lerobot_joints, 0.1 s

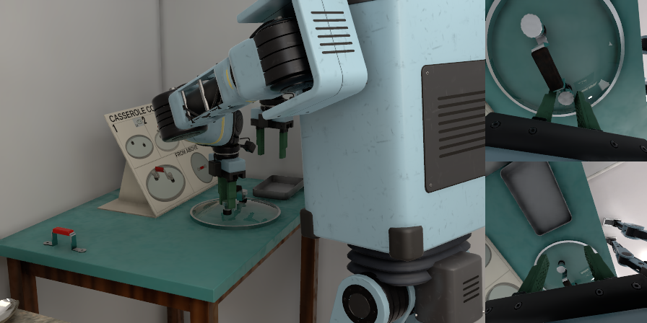R joints 67 24 -59 78 59 -100 -61, 521 -170 148, 1 -1 -100, -96 -27 0, 60. L joints 73 7 -88 65 69 -79 -38, 483 14 51, 0 -1 -100, -99 13 0, 31. Torso joints 519. Base. Camera -700 906 528, 76 -60 -24, -62 -78 0
{"right_j1.pos": 66.9, "right_j2.pos": 23.8, "right_j3.pos": -58.9, "right_j4.pos": 78.3, "right_j5.pos": 58.8, "right_j6.pos": -100.2, "right_j7.pos": -61.5, "right_grip.pos": 55, "left_j1.pos": 73.2, "left_j2.pos": 6.9, "left_j3.pos": -88.4, "left_j4.pos": 65.2, "left_j5.pos": 69.3, "left_j6.pos": -78.6, "left_j7.pos": -37.5, "left_grip.pos": 28, "t1.pos": 519.3, "forward.pos": 0.0, "left.pos": 0.0, "turn_left.pos": 0.0}

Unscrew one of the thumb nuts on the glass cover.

{"right_j1.pos": 66.9, "right_j2.pos": 23.8, "right_j3.pos": -58.9, "right_j4.pos": 78.4, "right_j5.pos": 58.8, "right_j6.pos": -100.2, "right_j7.pos": -61.4, "right_grip.pos": 55, "left_j1.pos": 72.1, "left_j2.pos": 7.0, "left_j3.pos": -86.6, "left_j4.pos": 65.5, "left_j5.pos": 67.5, "left_j6.pos": -79.6, "left_j7.pos": -23.3, "left_grip.pos": 16, "t1.pos": 519.3, "forward.pos": 0.0, "left.pos": -0.1, "turn_left.pos": 0.0}
